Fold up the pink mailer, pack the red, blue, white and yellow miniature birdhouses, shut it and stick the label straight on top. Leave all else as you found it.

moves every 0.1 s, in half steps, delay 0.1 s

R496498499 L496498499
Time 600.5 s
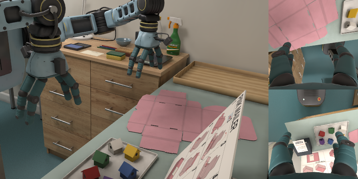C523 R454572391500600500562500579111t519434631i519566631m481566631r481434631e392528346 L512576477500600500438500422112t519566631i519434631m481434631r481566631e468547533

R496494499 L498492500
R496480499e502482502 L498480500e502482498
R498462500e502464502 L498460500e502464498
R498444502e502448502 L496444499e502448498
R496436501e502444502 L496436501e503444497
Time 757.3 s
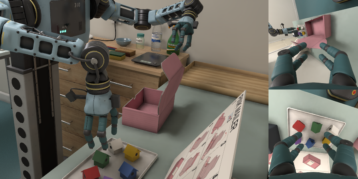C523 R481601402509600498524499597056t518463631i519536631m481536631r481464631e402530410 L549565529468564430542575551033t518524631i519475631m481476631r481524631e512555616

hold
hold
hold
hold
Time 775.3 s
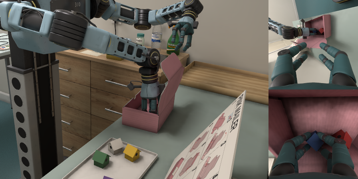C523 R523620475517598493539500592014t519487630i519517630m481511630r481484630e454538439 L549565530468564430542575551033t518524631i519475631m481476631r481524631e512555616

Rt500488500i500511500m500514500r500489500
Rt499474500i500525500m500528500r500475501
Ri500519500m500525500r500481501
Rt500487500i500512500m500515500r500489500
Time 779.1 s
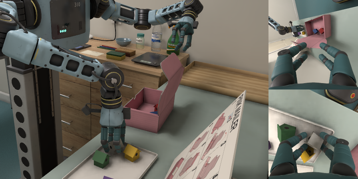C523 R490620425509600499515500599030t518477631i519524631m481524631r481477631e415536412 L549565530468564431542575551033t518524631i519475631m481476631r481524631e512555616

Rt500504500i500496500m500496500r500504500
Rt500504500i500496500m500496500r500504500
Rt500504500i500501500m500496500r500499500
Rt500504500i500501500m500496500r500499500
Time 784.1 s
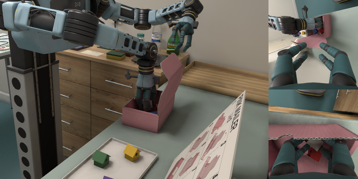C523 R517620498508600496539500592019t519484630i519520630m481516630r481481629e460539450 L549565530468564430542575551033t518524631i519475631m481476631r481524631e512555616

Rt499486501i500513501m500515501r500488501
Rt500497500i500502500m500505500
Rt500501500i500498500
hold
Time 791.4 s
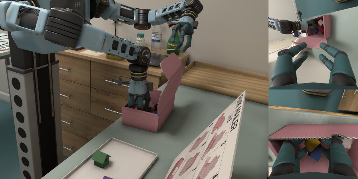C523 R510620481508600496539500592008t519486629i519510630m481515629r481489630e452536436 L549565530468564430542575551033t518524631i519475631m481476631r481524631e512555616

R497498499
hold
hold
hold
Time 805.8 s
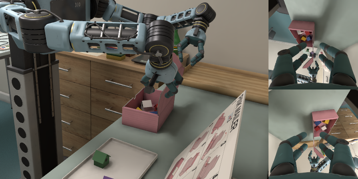C523 R523577440515578560409487540032t518476631i519524631m481524631r481476631e440537424 L556577517466578447591513460033t518524631i519475631m481476631r481524631e520558594

hold
R494498502
hold
hold
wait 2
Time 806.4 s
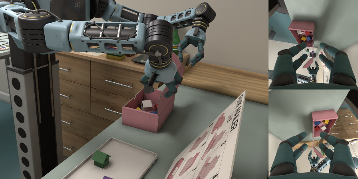C523 R523577440516578560409487540032t518476631i519524631m481524631r481476631e439537423 L556577517466578447591513460033t518524631i519475631m481476631r481524631e520558594

R500514514t500506500i500496501m500494500r500504501 L489512491502498499500t500495500i500505500m500506500r500496500
R503528527 L482526481502494499500
R506540534t500506499i500496500m500494499r500504500 L477538472r500496500
R506540534t500506500i500495500m500494500r500506500 L477542472t500495500i500505500m500506500r500496500
R505540533t500505500i500494500m500494500r500506500 L479540473t500495500i500504500m500506500r500496500
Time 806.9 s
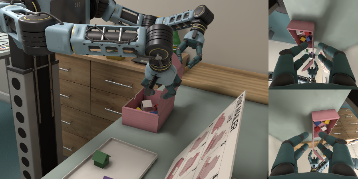C523 R524581444515578560409487540023t518482631i519521631m481518631r481479631e440539424 L554581514467578447592513463023t518519631i519480631m481481631r481520631e519561594

R504536531t500505500m500495500 L481540475i500505500r500496500
R502526521t500505500i500495500m500494500r500506500 L485526481t500495500i500504500m500506500r500496500
Rt500505500i500495500m500494500r500506500 Lt500495500i500504500m500506500r500496500
R498504504t500505500i500495500m500495500r500506500 Li500504500m500506500r500496500
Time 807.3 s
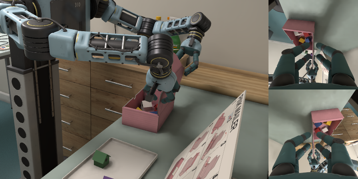C523 R525587448515578560409487540012t518487631i519516631m481513631r481485631e440542424 L552587510467578447592513463014t518514631i519484631m481487631r481517631e518563593

Rt500505500i500495500m500494500r500506500 Lt500495500i500504500m500506500r500496500
Rt500505500i500495500m500495500r500506500 Lt500495500i500504500m500506500r500496500
R496498501499504498500t501500500i500495500m500499500r500506500 L497500502500496500500i500504500m500501499r500496500
R489498505496520498500t500499500i500494500r500501500e466492475 L489500502501480494500t500501500i500504500m500500499r500501500e492500532
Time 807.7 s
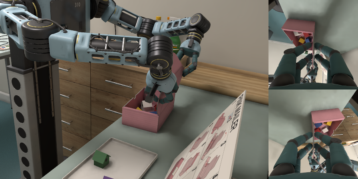C523 R525587448515578560409487540001t518493631i519510631m481508632r481491632e440542424 L551587509467578447592513463004t518509631i519488631m481492632r481512631e518563593

R481498511492540496500t500506497i500493497m500491496r500508496 L480498506502460492500i500504500
R472498516491556494500t500515493i500483491m500479489r500519489 L470496508502444489500i500505500
R467496520492562491500t500522488i500475483m500469481r500529481 L463496510499438488500t500498499i500501500m500502499r500499500
R468498521493564490500t500522487i500473481m500468478r500529480 L464498507499438488500t500489495i500511494m500513494r500487495
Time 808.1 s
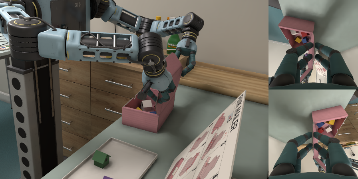C523 R524587449527580553418491556000t518493631i519507631m481508632r481493631e431540418 L550587510481580443597509480002t518511632i519493631m481491631r481513631e516564601

R471498522493564490500i500473482m500468479r500529481 L465500505498438489500t500481491i500521487m500524487r500476488
R475500524495562489500t500521488i500474483e451470480 L467500501498438489500t501477488i500527482m500531481r500471483
R476500526496562491500e462470487 L466500499495436489500i500525483r500476485
R479502526498562489500 L466502496493436490500m500529481
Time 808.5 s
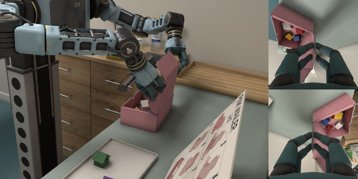C523 R519587452548580535443498582000t518494631i519506630m481507631r481494631e419537413 L545587511508580441599502516000t518508631i519496630m481493631r481506629e511563611

R480504528499564488500 L467502493493436490500t500480489
R485504527499564488500 L470504491492436491500
R487504528501564487500 L471504488492436491500
R490504528501564487500 L472504487490436492500
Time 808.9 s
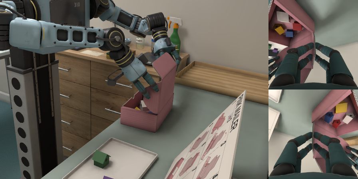C523 R516587456562577513476503597000t518494631i519506630m481507631r481494631e416534412 L540588511534577446587497550000t518508630i519496629m481493631r481506629e509565613

R493506529500566486500 L474504486490436492500
R496506527502566484500 L476506485487436492500
R498504526502566484500 L477506484487436492500
R499504527503564483500 L479504483487436492500
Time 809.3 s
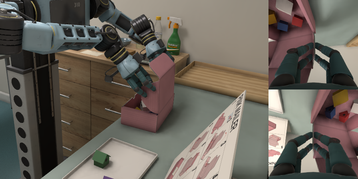C523 R515588460568573489512503599000t518494631i519506630m481507631r481494631e422537414 L536588509555573458563497578000t518508630i519495630m481493631r481506629e509573604

R498506526502562482500 L477506484486438490500
R490512524498548472500e558530536 L473512492484452480500
R478522522490532463500 L468520500480470467500
R469528518483516453500 L465528509478486457500
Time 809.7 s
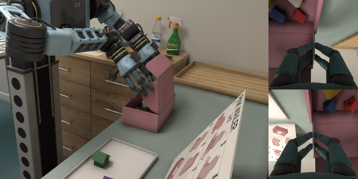C523 R514589463568566467545498589000t518494630i519506630m481507631r481494631e433542420 L533589507571566474533501594000t518508630i519495630m481493631r481506629e507580591

R465536516480506448500 L463536513477496451500
R464542515476500446500 L464542515478500445500
R467546512475498445500 L467546515478502442500
R469550511472498444500 L471550515479504440500
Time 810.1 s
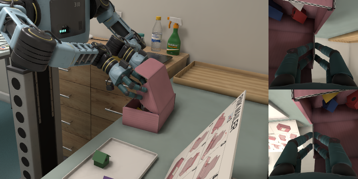C523 R510594466580542457549494587000t518494630i519506630m481507631r481494631e436549423 L528594508587541472528506596000t518508630i519495630m481493631r481506629e503584595

R472550509473498446500e503578534 L473550513479504444500
R478538507480498460500e498562526 L480538509485504460500
Re496538515
L494508502499502491500
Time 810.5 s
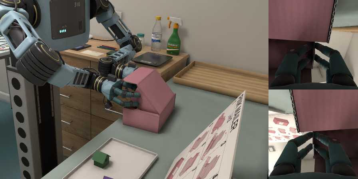C523 R506601467589510455546492589000t518494630i519507630m481507631r481494631e436561427 L524601510594509468532508595000t518508630i519495630m481493631r481506629e498587599

hold
R498500501499500498500
L499500498500500500500
hold
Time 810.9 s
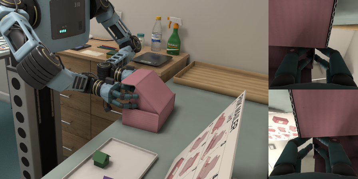C523 R505602467589506455545492589000t518494630i519507630m481507631r481494631e436562428 L524602511594505467533507594000t518508630i519495630m481493631r481506629e498587600

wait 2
Lt500490495i500513493m500515492r500487493
Lt500499500i500499500m500499500r500499500
Lt500502500i500498500m500498500r500502500
Lt500504500i500496500m500496500r500504500
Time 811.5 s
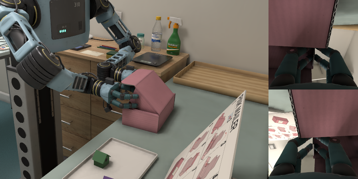C523 R505602467589505455545492589000t518494630i519507630m481506631r481494631e436562428 L524602510594506467533508594000t518509631i519493630m481492631r481508630e498587599

Lt500511500i500489500m500488500r500511500
Lt500525500i500476501m500476500r500527501
L498500501t500538498i500467501m500468500r500535501
Rt500520489m500468478 Lt500527499m500475500r500525501
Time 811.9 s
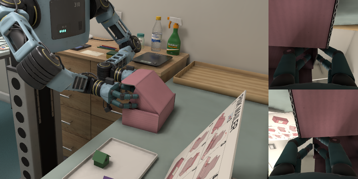C523 R505602467589505455545492589000t518494630i519507630m481507631r481494631e436562428 L524602510594506467533508594020t518520631i519484630m481482631r481518630e498587599

Lt500511500
Lt500499501
hold
Lt500498500
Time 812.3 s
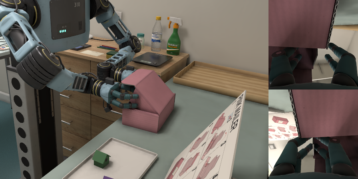C523 R505602467589505455545492589000t518494630i519507630m481507631r481494631e436562428 L524602510594506467533508594070t518544631i519458631m481458631r481542631e498587599

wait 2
L483498507
L455496516
L438494537501496497500
L438490561503492493500
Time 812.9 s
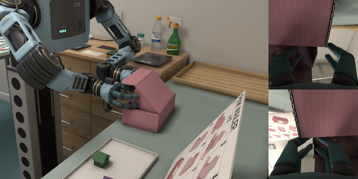C523 R505602467589505455545492589000t518494630i519507630m481507631r481494631e436562428 L521602511594506467533508594069t518543631i519458631m481458631r481543631e497587600

L466488583511488488500e475494553
L509484595523490484500e492466575
L558482579538500489500
L598482545549514498500
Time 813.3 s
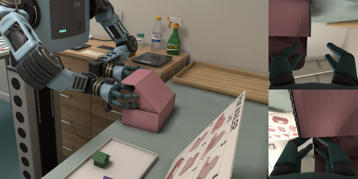C523 R505602467589505455545492589000t518494630i519507630m481507631r481494631e436562428 L515600523596503471529501596069t518543631i519458631m481457631r481543631e493587607

L617480506556526508500
L615478481557534517500
L599472468556538523500
L578468462554540526500
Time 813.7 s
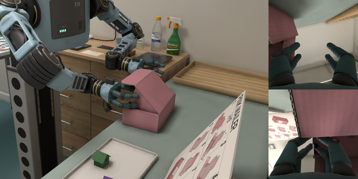C523 R505602468589505455545492589000t518494630i519507630m481507631r481494631e436562428 L532598527592514463540474588069t518543631i519457631m481457631r481543631e500571619

L557460459552542530500
L538454456551544533500
L519448453548544535500
L502444453547544538500
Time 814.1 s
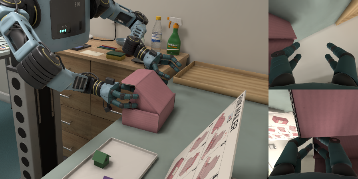C523 R505602468589505455545492589000t518494630i519507630m481507631r481494631e436562428 L544593520577542452563458565069t518543631i519457631m481457631r481543631e506558622

L487442451546544539500
L475444449546544539500
L463448445547544538500
L454454442549544537500
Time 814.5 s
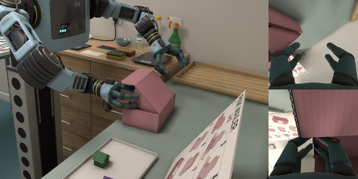C523 R505602468589505455545492589000t518494630i519507630m481507631r481494631e436562428 L543585512554569451584460536069t518543631i519457631m481457631r481543631e513551616

L443462440551546533500e552474381
L429472434552546530500e546468363
L414484430553546525500e536462356
L399496425554546519500e522462343
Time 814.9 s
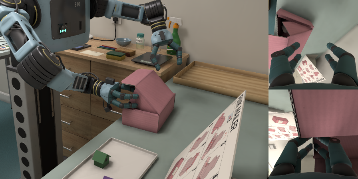C523 R505602468589505455545492589000t518494630i519507630m481507631r481494631e436562428 L534579503527589463596472503069t518543631i519457631m481457631r481543631e522547597

L391508424552546513500e506470340
L390520427550544510500e488482339
L412530441541534507500
L445540465524522503500
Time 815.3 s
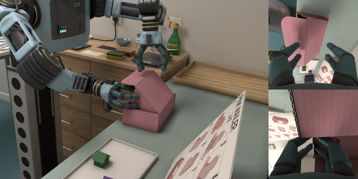C523 R505602468589505455545492589000t518494630i519507630m481507631r481494631e436563428 L517580491511599487595486471069t518543631i519457631m481457631r481543631e524542571

L474538486
hold
L498510504
hold
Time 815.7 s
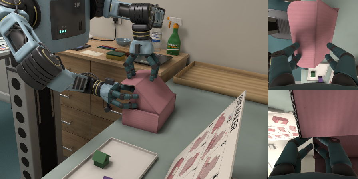C523 R505602467589505455545492589000t518494630i519507630m481507631r481494631e436563428 L510586486508600497591491461069t518543631i519457631m481457631r481543631e522543562

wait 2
Rt500510495i500486493m500482490r500516492
Rt500501500i500501500m500499500r500499500
Rt500498500i500502500m500502500r500498500
Rt500496500i500504500m500504500r500496500
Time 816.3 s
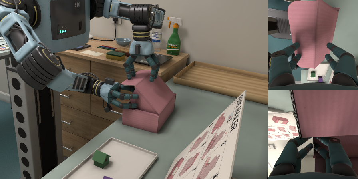C523 R505602467589505455545492589000t518493631i519508631m481508632r481493631e436563428 L510586486508600497592491461069t518543631i519457631m481457631r481543631e522543562

Rt500490500i500510500m500511499r500489500
Rt500476499i500522500m500524498r500476499
Rt500469498i500523500m500524499r500476500
Rt500479499i500517500m500517500
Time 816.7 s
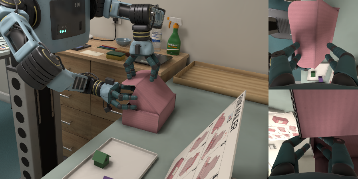C523 R505602467589505455545492589028t518476631i519521631m481522631r481478631e436563428 L511586486508600497592491461069t518543631i519457631m481457631r481543631e522543562

Rt500494500r500492500
Rt500503501
Rt500504501m500501500
hold
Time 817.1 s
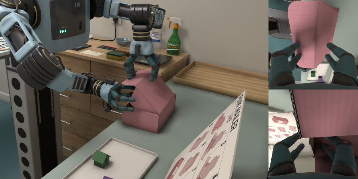C523 R505602467589505455545492589053t518464631i519533631m481534631r481466631e436563428 L511586486508600497592491461069t518543631i519457631m481457631r481543631e522543562

R484498508e490512499
R458496523500502500500e475532502
R435494515501496504500e443532480
R425492485501480512500e397502444
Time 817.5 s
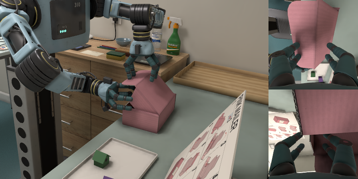C523 R502601469589506455545492589052t518466631i519533631m481534631r481466631e435564428 L511586486508600497592491461069t518543631i519457631m481457631r481543631e522543562

R430490439501464519500e346446403
R438488397500448524500e284394394
R452490383495444532500e259376421
R467492390486446541500e274390464
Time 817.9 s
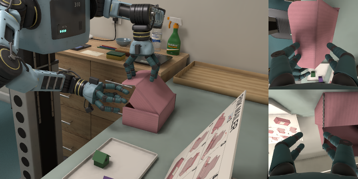C523 R491600459595516474527496596052t518466631i519534631m481534631r481466631e413559416 L511586486508600497592491461069t518543631i519457631m481457631r481543631e522543562

R484494419472454545500e340420494
R504496449461464546500
R523498477452472547500 L502500503
R535502498447478547500
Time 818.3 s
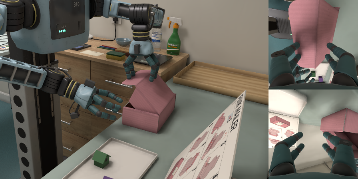C523 R490601446591540493499519598052t518466631i519534631m481534631r481466631e384543411 L510586486508600497592491461069t518543631i519457631m481457631r481543631e522543562

R538502510449480549500
R539502515454478553500
R536500517461474557500
R533498517471468561500e601434507
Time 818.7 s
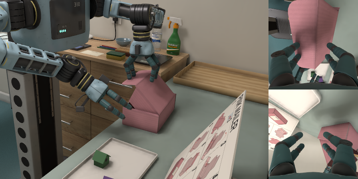C523 R495602447580559490482540590052t518466631i519534631m481534631r481466631e395539410 L511586486508600497592491461069t518543631i519457631m481457631r481543631e522543562

R528494517480466564500
R524492515491464566500
R524490515499462566500
R524490518505460564500
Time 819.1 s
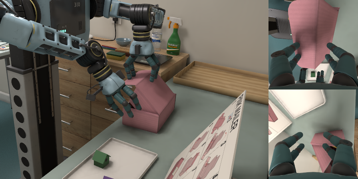C523 R500602449555583495451538578052t518466631i519534631m481534631r481466631e410527411 L511586486508600497592491461069t518543631i519457631m481457631r481543631e522543562

R524494522509454557500
R523502528516448549500
R520512533523442535500
R517522537533440521500 Lm500501500
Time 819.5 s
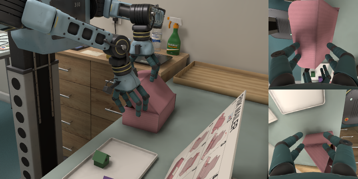C523 R503602452525596510423514563052t518466631i519534631m481534631r481466631e423520416 L511586486508600497592491461069t518543631i519457631m481457631r481543631e522543562

R512522533532450508500
R506514520523468502500
hold
hold
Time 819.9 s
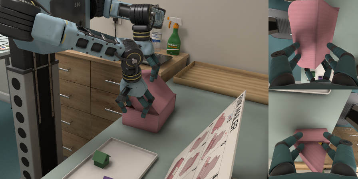C523 R505605457514594530409500541052t518466631i519534631m481534631r481466631e429528417 L511586486508600497592491461069t518543631i519457631m481457631r481543631e522543562

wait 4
R499500503
R501500502
hold
hold
